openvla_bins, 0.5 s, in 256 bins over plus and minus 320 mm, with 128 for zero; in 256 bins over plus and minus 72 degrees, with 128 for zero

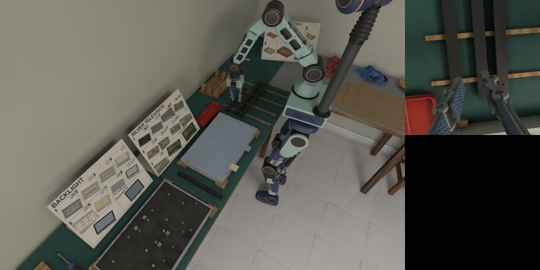R 223 -244 1698, 16 57 81, 92 21 -33, 30. Base. Camera 1226, 0 -65 -76

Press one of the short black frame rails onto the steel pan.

125 121 143 121 127 150 55 128 128 128
